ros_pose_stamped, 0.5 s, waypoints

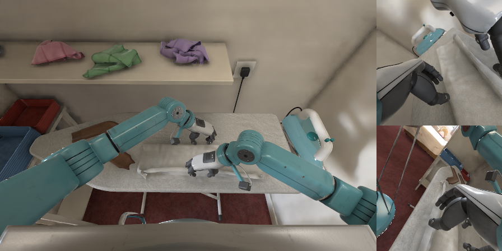R 301 -48 945, 0 0 -100, 15 99 0, 37, tips 15 21 125, 21 73 125, 4 73 125. L 435 -54 934, 0 0 -100, -14 99 0, 37, tips 15 -21 124, 21 -73 126, 4 -73 125. Base. Head 0 54. Camera 98 0 1517, 58 0 -81, 0 -100 0
right_pose: {position: {x: 0.3013, y: -0.0477, z: 0.9452}, orientation: {x: -0.075, y: -0.997, z: 0.000, w: 0.001}}
right_gripper: {position: 0.0373}
right_thumb: {thumb_x: 0.0149, thumb_y: 0.0207, thumb_z: 0.1246}
right_index: {index_x: 0.0211, index_y: 0.0728, index_z: 0.1252}
right_middle: {middle_x: 0.0039, middle_y: 0.0733, middle_z: 0.1255}
left_pose: {position: {x: 0.4355, y: -0.0542, z: 0.9341}, orientation: {x: 0.072, y: -0.997, z: -0.001, w: 0.001}}
left_gripper: {position: 0.0374}
left_thumb: {thumb_x: 0.0147, thumb_y: -0.0206, thumb_z: 0.1243}
left_index: {index_x: 0.0208, index_y: -0.0729, index_z: 0.1256}
left_middle: {middle_x: 0.0039, middle_y: -0.0732, middle_z: 0.1254}
base: {forward: 0.0000, left: 0.0000, turn_left: 0.000}
head: {pan: -0.001, tilt: 0.950}

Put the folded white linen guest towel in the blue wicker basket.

right_pose: {position: {x: 0.3027, y: -0.0448, z: 0.8957}, orientation: {x: -0.076, y: -0.997, z: 0.001, w: 0.001}}
right_gripper: {position: 0.0376}
right_thumb: {thumb_x: 0.0150, thumb_y: 0.0205, thumb_z: 0.1246}
right_index: {index_x: 0.0211, index_y: 0.0727, index_z: 0.1252}
right_middle: {middle_x: 0.0040, middle_y: 0.0734, middle_z: 0.1254}
left_pose: {position: {x: 0.4347, y: -0.0566, z: 0.8955}, orientation: {x: 0.072, y: -0.997, z: 0.003, w: -0.004}}
left_thumb: {thumb_x: 0.0149, thumb_y: -0.0203, thumb_z: 0.1243}
left_index: {index_x: 0.0208, index_y: -0.0730, index_z: 0.1256}
base: {forward: 0.0000, left: 0.0002, turn_left: 0.000}
